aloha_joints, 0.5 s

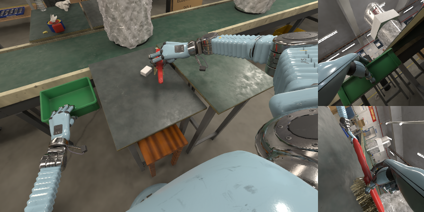R joints 52 72 -64 66 -10 45 51, 627 -301 865, 51 6 -86, 29 93 24, 32, tips 18 66 127, 26 115 128, 6 114 128, -10 65 57, -22 62 50. L joints 14 22 -15 75 5 7 20, 629 178 721, 56 -17 -81, -79 17 -58, 0, tips 17 -79 124, 24 -98 128, 6 -95 126, -11 -93 122, -27 -96 105. Torso joints 353. Camera 123 -33 1299, 51 -27 -82, -46 -89 0
[0.250, 0.381, -0.256, 1.304, 0.086, 0.119, 0.357, 0.00, 0.017, -0.079, 0.124, 0.024, -0.098, 0.128, 0.006, -0.095, 0.126, -0.011, -0.093, 0.122, -0.027, -0.096, 0.105, 0.903, 1.262, -1.113, 1.154, -0.182, 0.781, 0.891, 0.29, 0.018, 0.066, 0.127, 0.026, 0.115, 0.128, 0.006, 0.114, 0.128, -0.010, 0.065, 0.057, -0.022, 0.062, 0.050, 0.353]

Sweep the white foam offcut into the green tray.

[0.252, 0.392, -0.276, 1.304, 0.092, 0.133, 0.368, 0.00, 0.017, -0.088, 0.121, 0.023, -0.087, 0.123, 0.006, -0.093, 0.125, -0.011, -0.094, 0.122, -0.027, -0.094, 0.105, 0.913, 1.187, -1.125, 1.168, -0.209, 0.725, 0.873, 0.15, 0.018, 0.082, 0.125, 0.024, 0.100, 0.125, 0.006, 0.100, 0.123, -0.010, 0.065, 0.057, -0.021, 0.062, 0.050, 0.353]
